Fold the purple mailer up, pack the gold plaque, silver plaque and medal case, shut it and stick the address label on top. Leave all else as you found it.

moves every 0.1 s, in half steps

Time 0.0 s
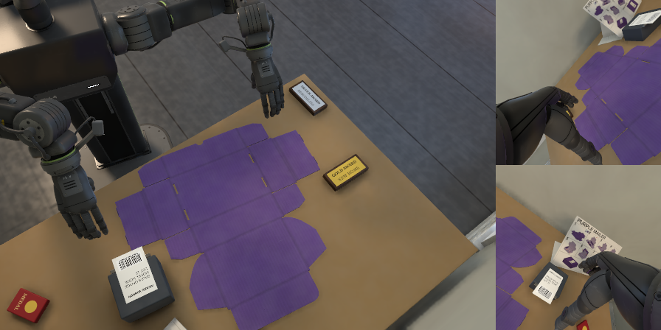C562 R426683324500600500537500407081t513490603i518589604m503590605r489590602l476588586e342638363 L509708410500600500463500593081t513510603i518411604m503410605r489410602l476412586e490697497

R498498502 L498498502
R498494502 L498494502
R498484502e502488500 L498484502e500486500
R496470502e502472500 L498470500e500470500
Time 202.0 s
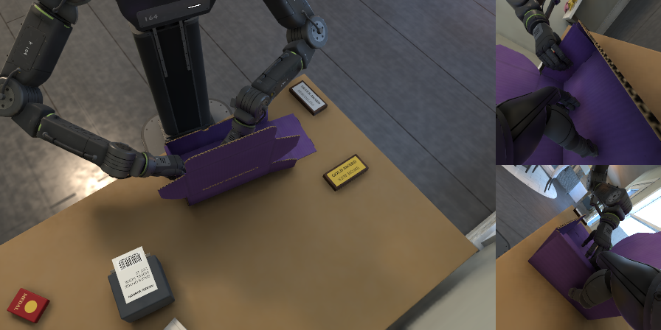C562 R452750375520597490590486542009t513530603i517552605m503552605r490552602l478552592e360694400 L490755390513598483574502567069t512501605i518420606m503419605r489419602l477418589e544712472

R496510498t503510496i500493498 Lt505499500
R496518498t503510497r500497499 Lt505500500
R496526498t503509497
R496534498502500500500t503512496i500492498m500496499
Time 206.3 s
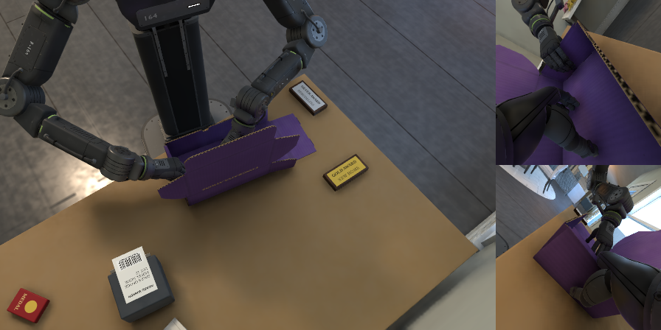C562 R452753375522597491589483541004t512533603i514549605m503549605r490551602l478553592e360696401 L490755390514598483574501567069t512501605i517419606m503419605r489419602l477418589e544711472

R500528498
R500530498m501491496r500497499l499498499
R500534498 Lt507503499
R500538498 Li502506500
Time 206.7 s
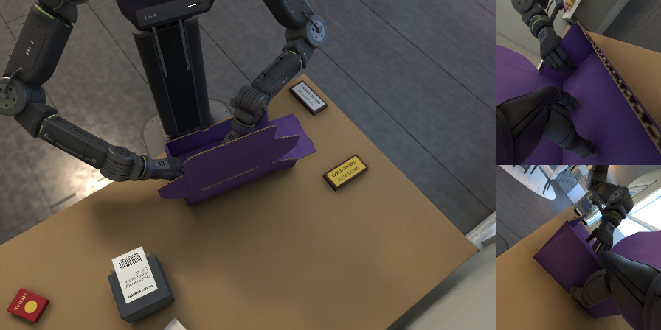C562 R452753375523597491589483542004t512533603i514549605m503549605r489551602l476553591e361696401 L490755390514598483574501567070t512501604i516419605m503419605r489419602l477418589e544711472

R500540498
Lt507503500i502506501
hold
Lt508503500
Li503507501
hold
R502504494500500500500
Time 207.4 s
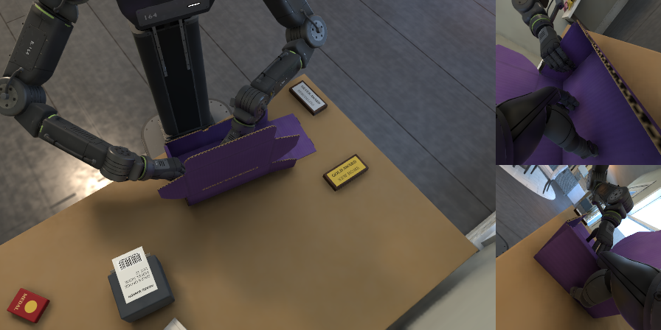C562 R452753375523597491589483542004t511533603i514549605m503549605r489551602l476553591e361697401 L490755390514598483574501568070t512501604i517419605m503419605r489419602l477418589e544712472

hold
hold
hold
hold
R502500498500500500500 Li502507502
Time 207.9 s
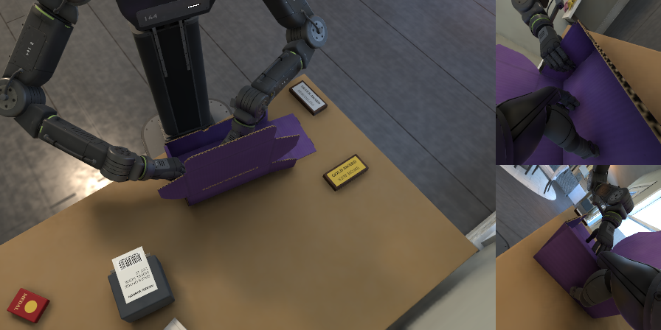C562 R452753374522597491589483542004t512533603i514549605m503550605r489551602l477553591e361696401 L490755390514598483574501567071t513502604i518419605m503419605r489419602l477418589e544712472

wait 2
Lt505501500
R502500500500500500500
hold
Lt504500500i501506500
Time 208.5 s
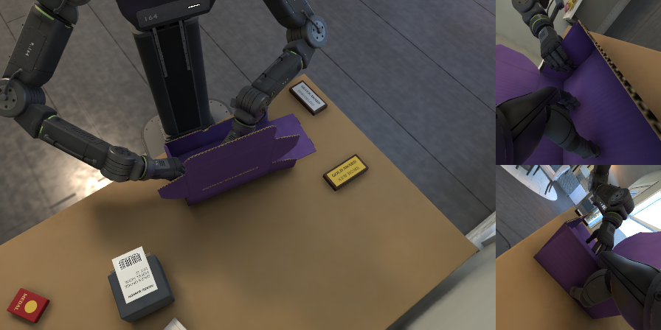C562 R452753374522597491589484543004t512533603i514549605m503550605r489551602l477552591e361696401 L490755389513598483574502567071t514503604i518420606m503419605r489419602l477418589e544712472

hold
R502502500t503523489i503483493m501492497l500499500
R502518498500502498500t501510496i501493498m500496499r500499500 Lt503499500
R502536500500504498500t500499500i498500500m500501500r500501500l500501500 Lt503499501i501505501
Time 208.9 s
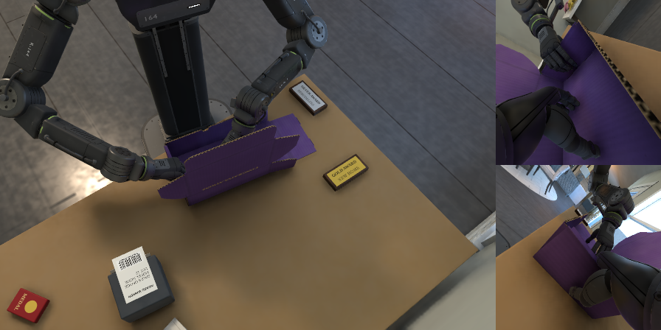C562 R452753374522597491589484543005t513532603i519549605m503550605r489551602l477552591e361696401 L490755389513598483574501567071t514503604i518420605m503419605r489419602l477418589e544712472

R500542500i496501500
R500540500t499499500i499502500m500502500r500502500l500502500 Lt503499501i501506501
R500540500502502502500t500499500i499502500m500502500r500502500l500502500
Lt504500500
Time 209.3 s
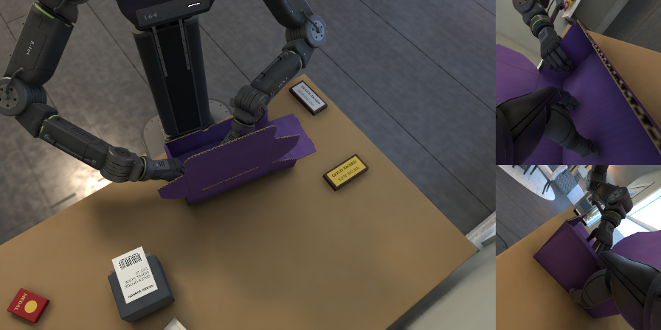C562 R452753374523597492589482542010t512530603i515551606m503552605r489553602l476555591e361697402 L490755390514598484574501568070t513501605i517419605m503419605r489419602l477418589e544712472

Rr500499500
Ri499500499
Rt500501499
Li503507501
hold
Rt501498501i501500501m501499500l501500500 Lt504501499
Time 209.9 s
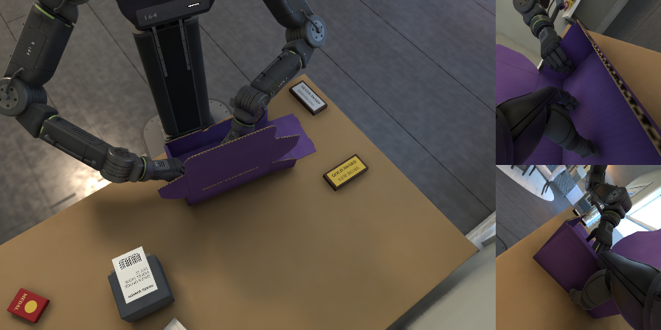C562 R452753375524597492589481541011t512529603i513552605m503553605r489552602l476556591e361697402 L490755390514598484574501568070t513501605i517419605m503419605r489419602l477418589e544712472

Rt501500501i504499500m501498499r500495500
Rt501505499i504497499m500497499r500499500 Lt503501500i503508502
R500536498i502497499m500498499r500502500
R502528500t500499500i501503500m500504500r500504500l500503500
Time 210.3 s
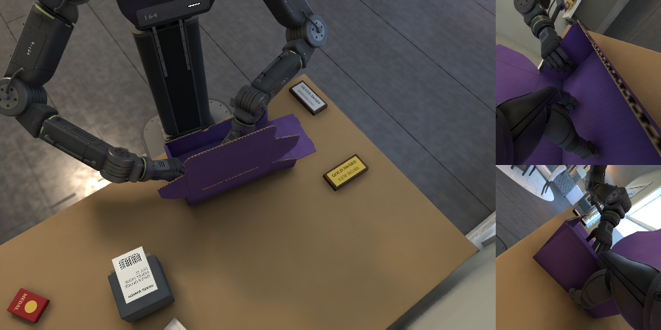C562 R452753375524597493589481541008t513530603i517550604m503551605r489552602l477557591e361697402 L490755390514598483574501568070t513502604i517419606m503419605r489419602l477418589e544712472

R502520500496500506500t500490501i501510501m500509500r500509500l500506501
R504512500t500486502i501512501m500511501r500509500l500506501
R506504500496500506500t500488501r500508500l500506500 Lt503501500
R506496500496500506500m500504500l500505499
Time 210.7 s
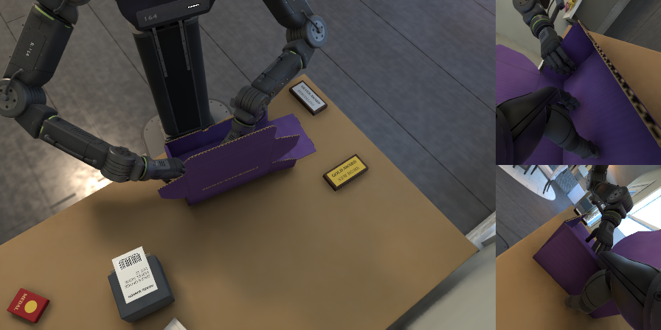C562 R452753374522597491589484542033t513517605i518562606m503562605r489562602l477565592e361697401 L490755390513598483574502568071t513503604i518420606m503419605r489419602l477418589e544712472

R506488502496502506500t500498500l500503499
R504480502496500508500l501500500 Li503507500
R502478500i499500500l500499500 Li502506500
R500484500498500504500 Lt501500500
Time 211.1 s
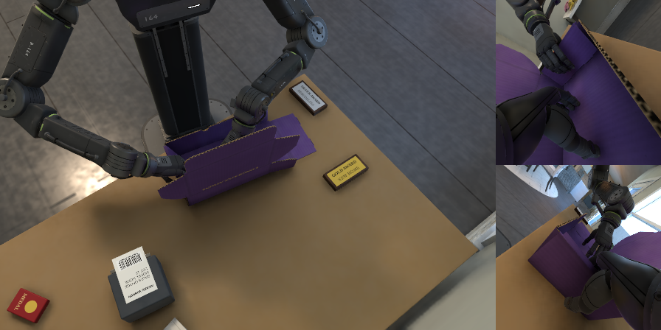C562 R452750374518598490590488542036t512515605i518564606m503564605r489563602l477566592e361695400 L490755389513598483574501568071t514503604i519420605m503419605r489419602l477418589e544712472

hold
Ri500499499
Ri500498499 Lt500499500
hold
Rt500502500i501500500r500498500l500498500 Li501506501
R500504500t500506500i500501500m500499500r500495500l500494500
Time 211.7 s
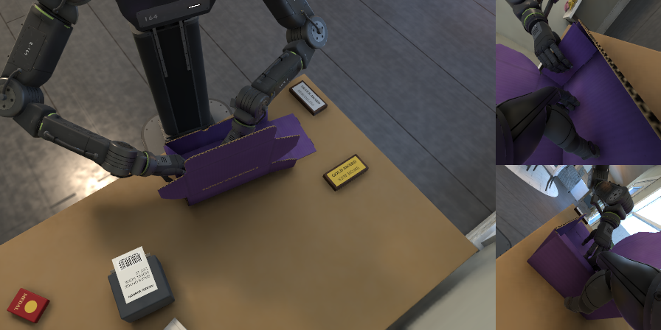C562 R452749375518598489590488542036t512516605i518564605m503564605r489563602l477565592e361695400 L490755390513598483574501568071t514503604i518419605m503419605r489419602l477418589e544712472

R498508500500500498500m501500500r500495500
R496514500t500505500m501500500r501500500l500494500 Lt500499500
R494516498502500498500t500505500m500501500l500495500 Lt500499501
Rt500505500m499500500r500501500l500495500 Lt499498501i501506502
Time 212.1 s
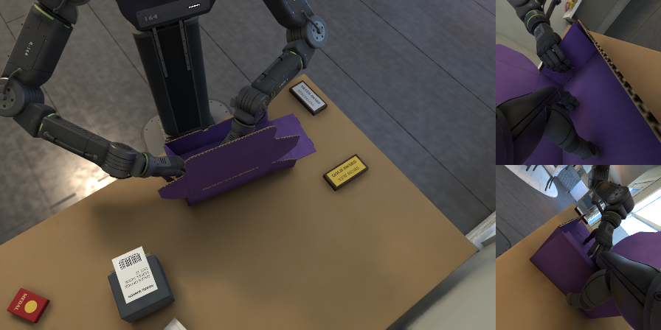C562 R452751374519598489590487542029t513523605i517565605m504564605r490562602l476559592e360695401 L490755390513598483574501568071t513503604i518419605m503419605r489419602l477418589e544712472

Rt500504500l501500500
R500504500t500505500
Rt500505500
Rt500505500
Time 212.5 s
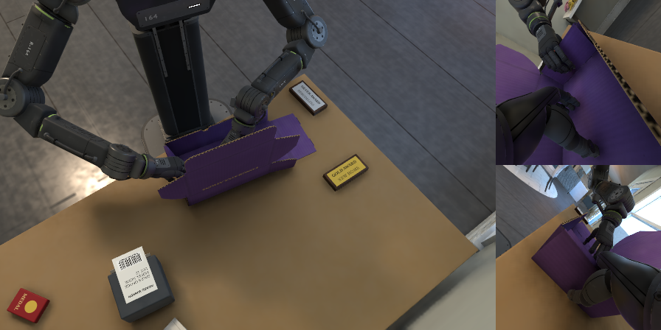C562 R452751374519598490590486542023t513528605i517565605m503564605r489562602l477560592e361696401 L490755390513598483574502568070t513502605i518420606m503419605r489419602l477418589e544712472

Rt500505500
Rt500505500 Li501506500
R500500500t501509497i500496500m500497500r500498499l500501500
Rt502520490i500489498m500494498r500496499
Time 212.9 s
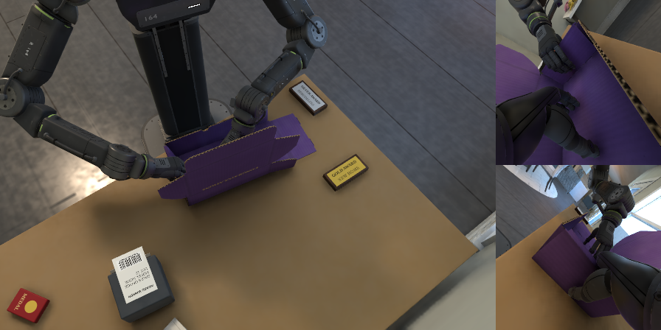C562 R451752374519598490590487542020t513531605i517565605m503564605r489562602l477560592e360696401 L490755390513598483574501568071t513502605i517420606m503419605r489419602l477418589e544712472

Rt504530482i500483496m500491497r501495499l500499500 Lt499498500
R504496502 Li502505501
Rt504526485m501494499r500497500l500498500
Rt504526485i500493498r500497500l500497500 Lt499496500i502504501
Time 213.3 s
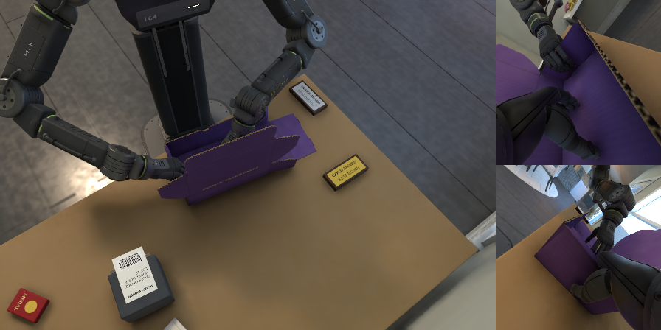C562 R451752374519598490590487542005t513538602i518554603m503556603r490557601l477560592e360696401 L490755390513598483574502568071t513504604i517421605m503419605r489419602l477418589e544712472

R506492502500500498500
Rt504527484i499492498m500496499r500497499 Li502504501
Rl501498500 Lt499496501i502504501
Li502503501
Lt499495501
hold
Rt504527485
Rt503522489i500495499m500497499r500498500l499499500
R506494502t502517492i500498499m500499499r500499500
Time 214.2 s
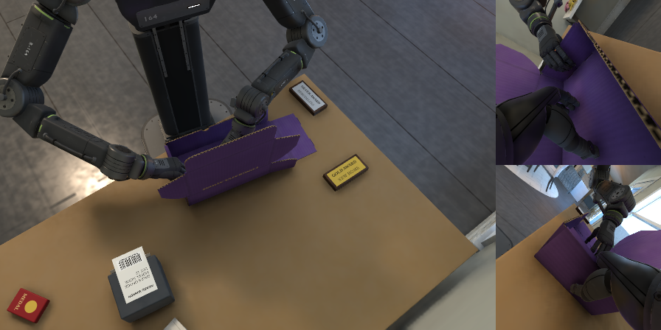C562 R451752374518598490590487542005t513537603i517554604m504555604r490556601l477558592e360695401 L490755390513598483574502568071t513503604i518420606m503419605r489419602l477418589e544712473

R506496502502502496500t502513494i501500500m499500500
R506498502502502494500t501509496i501502500m500501500
R506500502t501507497i500503501 Li502503500
R506502502m500501500r501500500
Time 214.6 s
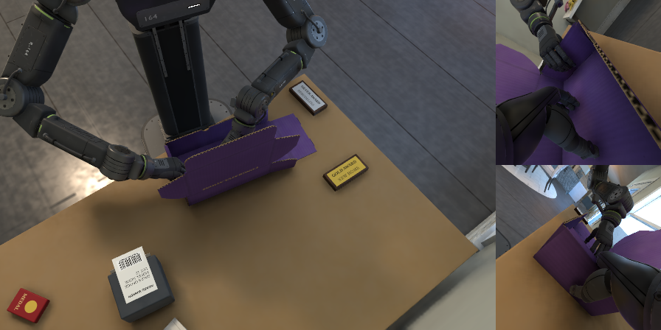C562 R451752374520598490590486541008t513535604i518556604m503556604r489556602l477557592e360696401 L490755390513598483574502568071t513503604i518420605m503419605r489419602l477418589e544712472

R506504502502500496500t501511496i500499500r500499500
R506504502502500496500t501513495i500497499 Lt499495501i502503501
R504508502502500496500
R506516502
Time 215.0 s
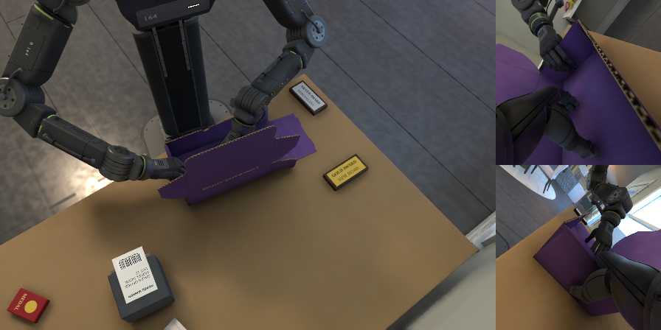C562 R451752374522597491590484541009t512535604i518556604m503557604r489556602l476558592e360696402 L490755390513598483573501568071t512502605i517419605m503419605r489419602l477418589e544712472

R506524502t502514495
R506528502t502515494m500499500 Li502503501
R506530502i500498500r500498500l501499500 Lt500495500
R506532502 Li503503501
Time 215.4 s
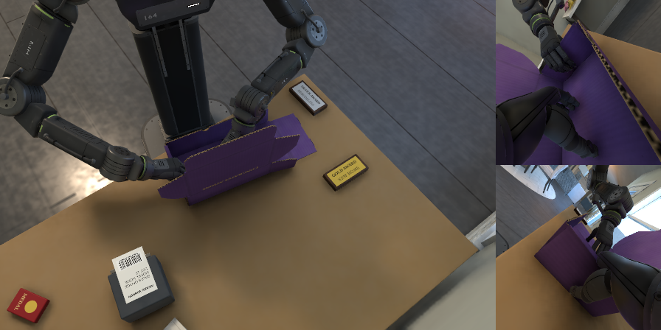C562 R451753374522597490589484542008t512535604i517555604m503556604r489555602l476558592e361697402 L490755390514598483573501568070t512501605i517419605m503419605r489419602l477418589e544712472

R504536502t502515494 Lt500496500
R504540502t502514495
R504542500t502513495i500501500m500501500r500499500l501499500 Lt501496500
Rt502512496 Lt501497500i504504501
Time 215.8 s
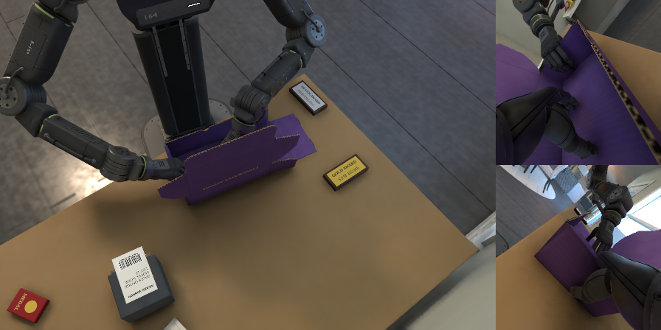C562 R451753374522597491590483541009t512534604i518555604m503556604r489555602l476559592e361697402 L490755390514598483573501568070t512501604i517418605m503419605r489419602l477418589e544712472

R504542500 Lt501497501
Rt502513495 Li504505501
Ri500499500 Lt502498501
R502504494r500500499 L502504494500500500500i504505501
Li504506501
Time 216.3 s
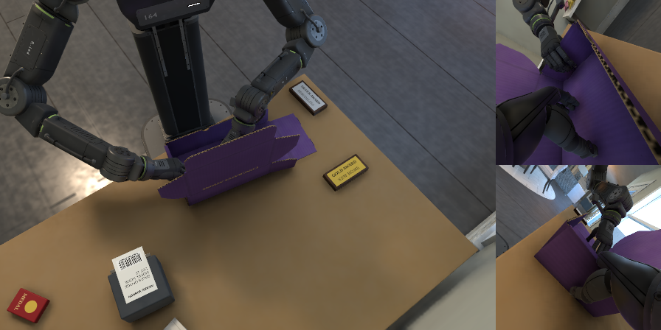C562 R451753374522597491590484541009t511534604i518555604m503557604r489555602l476559592e361697402 L490755390514598483573501568070t512501605i517418605m503419605r489419602l477418589e544712472

Lt502498500
Lt501498500
Rl500499500
R502510498t501513495 L502508502i501504500
R504514498 L502512502504502498500t500499500
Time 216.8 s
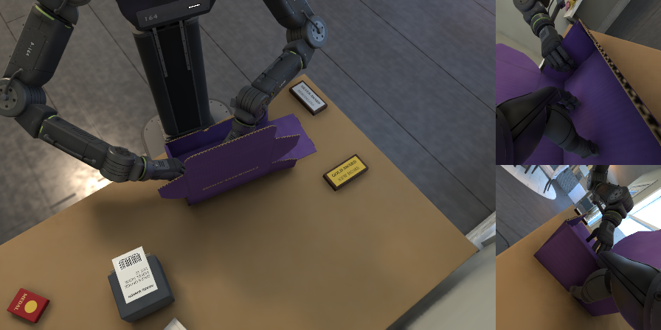C562 R451753374522597491589484542009t513534604i518555604m503557604r489556602l477559592e360697402 L490755389514598483573502568069t513501604i520420606m503419605r489419602l477418589e544712472

R504520500502502498500 L502514502506502498500i500504500
R504524500 L502514500506502498500
R504528500504502498500 L502514500i500504501
R504530500 Lt501499501
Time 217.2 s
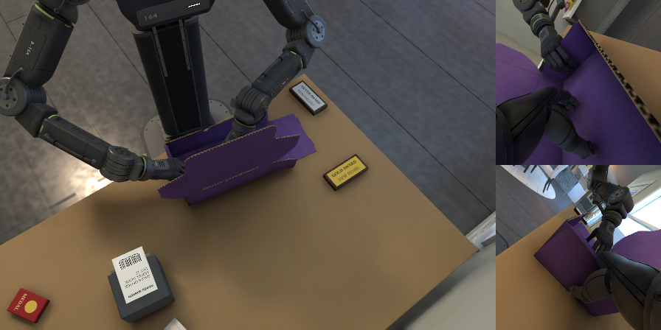C562 R451753374522597490590483541009t513534604i518555604m503557604r489555601l477559592e361697402 L490755390513598484574501568069t512501604i518420605m503419605r489419602l477418589e544711472

R504534500
R504536500l500499500 Li501503501
R504538500t502514495 Li502503501
R504542500502500498500
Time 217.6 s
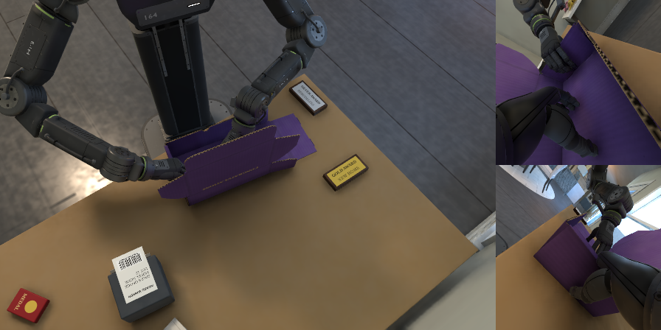C562 R451753374523597491590483541010t512534604i518555604m503557604r489555601l477559592e361697402 L490755390513598484574501568069t512501605i517420605m503419605r489419602l477418589e544711471

Lt502500500
hold
hold
R502504494 L502504494500500500500t503501499
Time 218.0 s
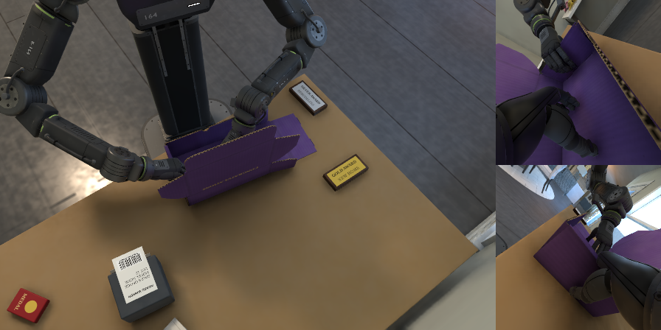C562 R452753374523597491590483541010t512533604i518555604m503557604r489555601l476559592e361697402 L490755390513598484574501568069t512500605i517420605m503419605r489419602l477418589e544711471

hold
Lt503502499
R502506496500502498500l500499500 Li501502500
L502504500502500498500t501501500i501501500
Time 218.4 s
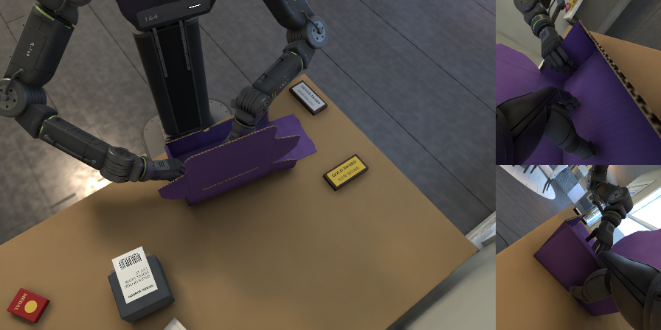C562 R452753374522597491590483541009t513534604i518555604m503557604r489556601l477559591e361697402 L490755389513598483574502568070t514502604i519421606m503419605r489419602l477418589e544712472

Rt501513495
R502510500t501512496 L500508500t499500501i501500500
R502514500i500501500 L500514502504500496500
R502518502 Lt498499500i500499500
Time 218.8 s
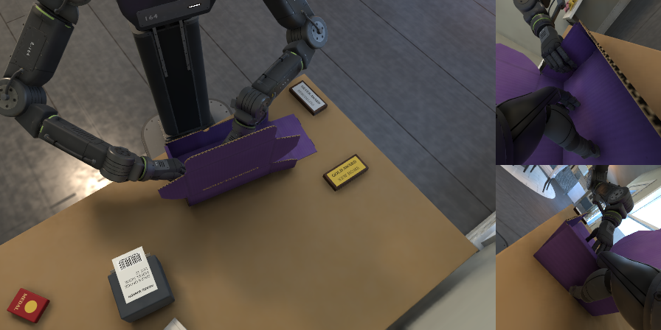C562 R452753374522597490590484541010t513534604i518555604m503557604r489556601l477559591e361697402 L490755389513598484574502567070t514503605i518421605m503419605r489419602l477418589e544711471

R502522502t501511496m500500501
R502526502 L502514500
R502528502t501510496i500501500
R502528502m500501500 L502514498
hold
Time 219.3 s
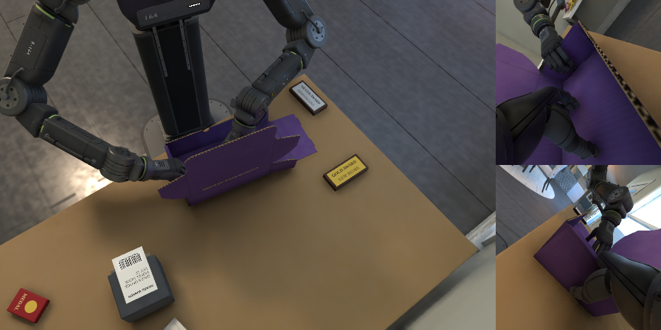C562 R452753374522597491590483541011t512533604i518557604m503558605r489555601l476559591e361697402 L490755389513598484574501567070t513502604i517420605m503419605r489419602l477418589e544711471

Rt502512496 Li502499500
Rt502514495i500498500m500499500 Lt500501500
Rt502516494i500497500
Ri500497499m500498499
Rt503522490i500495498m500497499r500499500
Rt505531483i500490497m501495498r501497500l501498500 L502516498i503498500
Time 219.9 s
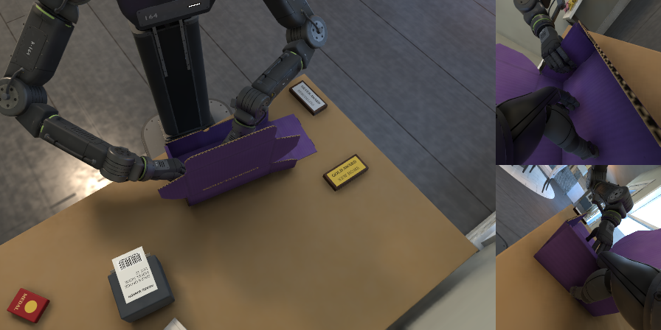C562 R452753374522597491590483541008t512534604i518554604m503555604r489555601l476559591e361697402 L490755389513598484574501567070t512502604i517420605m503419605r489419602l477418589e544712471

Rt505531482 L502518498
hold
Rm500497499 Lt500500501
Rt505531482 Li503497500
hold
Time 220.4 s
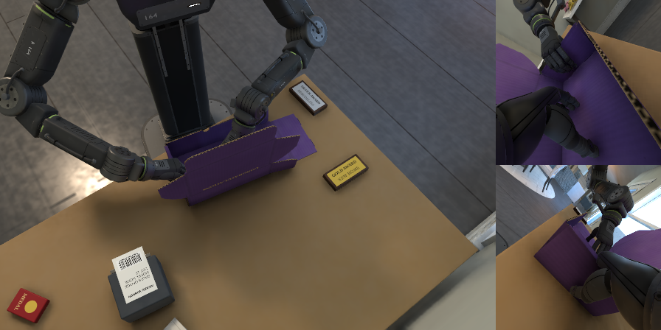C562 R451753374522597491590484541006t512535604i518553604m504554604r490555602l477559591e361697402 L490755389513598484574501568070t512502605i517420605m503419605r489419602l477418589e544712471

L502518498504500496500
hold
hold
Lt501501499i504496500
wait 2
Li504496499
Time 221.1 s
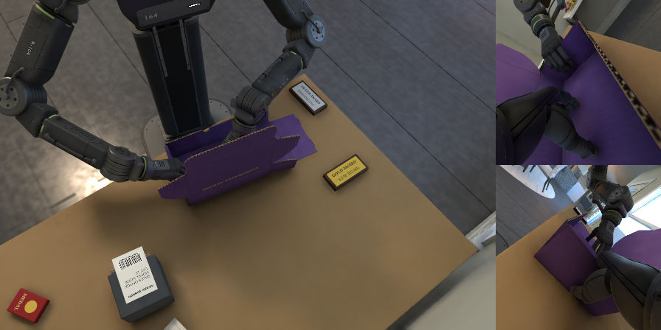C562 R451753374522597491590484541006t512535604i518553604m504554604r490555602l477559591e361697402 L490755389513598484574502568070t512502604i517420606m503419605r489419602l477418589e544712472

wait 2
Li504496499
hold
Rt503521490i499493500m500494501r499497500l500503500 Li504495499
Rt497490500i499487495m500489495r500487495l502503501
Rt497484500l504502500
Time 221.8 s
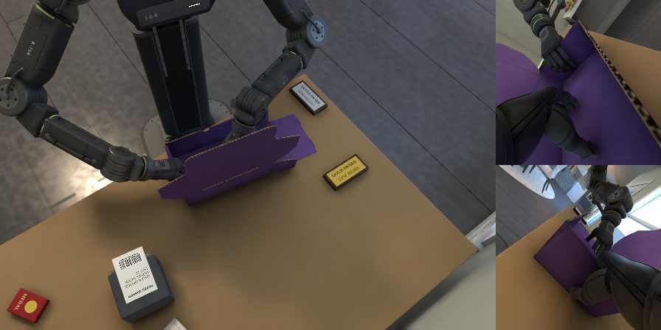C562 R452753374523597491590483541008t511530604i518550604m504551603r489551601l477562592e361697402 L490755389513598484574501568071t513502604i518419605m503419605r489419602l477418589e544712471

Rt498483500l505500500 Lt501500500
Rt498481499i500491496l504501500
Rt498489499l504500500
Rt499496500l503501500
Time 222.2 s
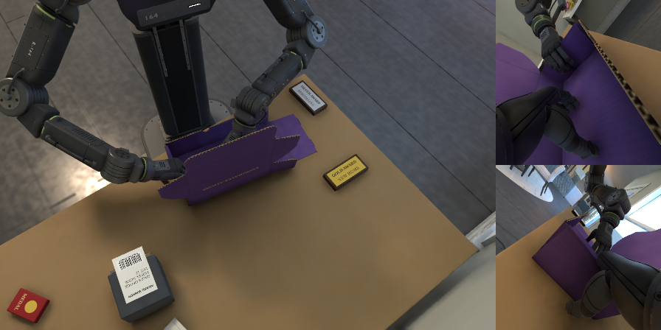C562 R452753374525597493589480541025t508511603i518549603m503549602r489550600l479562592e361698402 L490755389513598484574501568071t513502604i518419605m503419605r489419602l477418589e544712471

R496528498t499502501l501503500
Li504496500
Lt500501500
hold
hold
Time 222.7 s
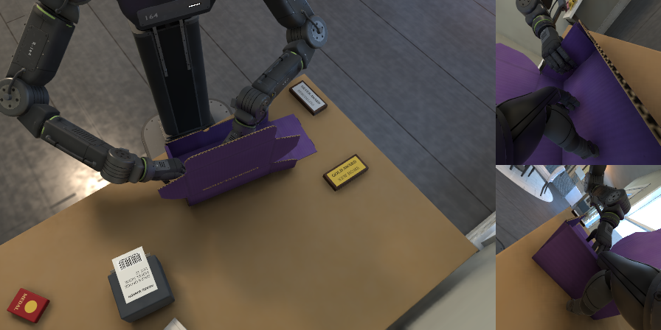C562 R453753374525597493589480541023t507514604i518549603m503549602r489550600l478565592e361698403 L490755389513598484574501568070t513502604i518420606m503419605r489419602l477418589e544712471

R496530498
R496532498 Li504495499
R496536498
R496538498
hold
Lt500501500i503495499
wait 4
R494536498
R494534498 Li504495500
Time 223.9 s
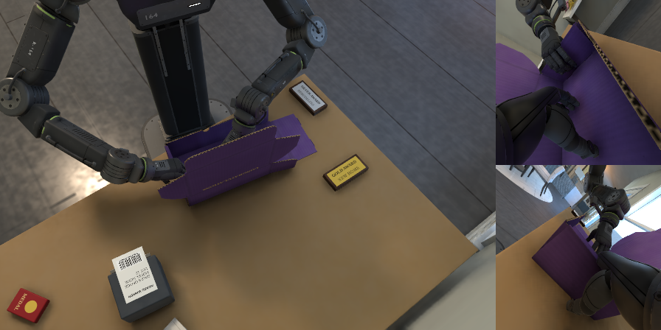C562 R453753374525596493589479541023t507514604i518548603m503549602r489549600l478565592e362698403 L490755390513598484574501568070t512502605i517419605m503419605r489419602l477418589e544712471

R494532498
R494530498
Lt500501500
R494528498
R494526498 Li504495498
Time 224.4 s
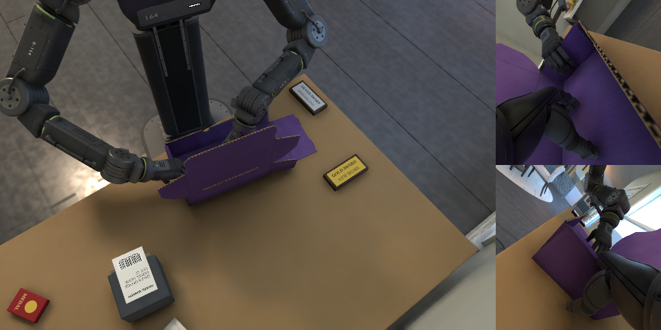C562 R453753374525597493589480541023t507514604i518548603m503549602r489549600l478565592e361698403 L490755390513598484574502568071t512503605i518419606m503419605r489419602l477418589e544712472

R494524498
hold
R492522498
R492520496 Li503496499
R492518496 Lt500500499
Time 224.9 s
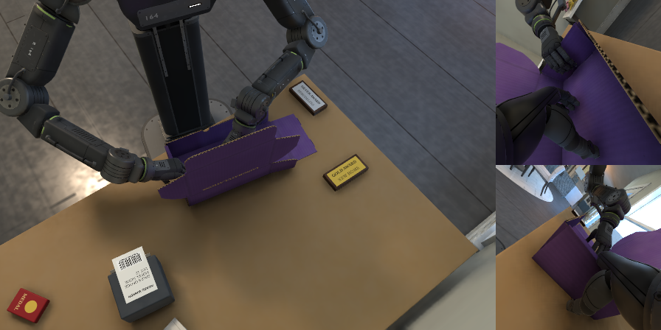C562 R452753374525597493589480541023t507514604i518548603m503549602r489549600l478565592e361698403 L490755389513598484574501568072t513503605i518419605m503419605r489419602l477418589e544712471

hold
hold
R494516496 Lt500499500
Rt501500500i499492497l499504500 Li503497500
Ri499491496l498504500 Lt500499501
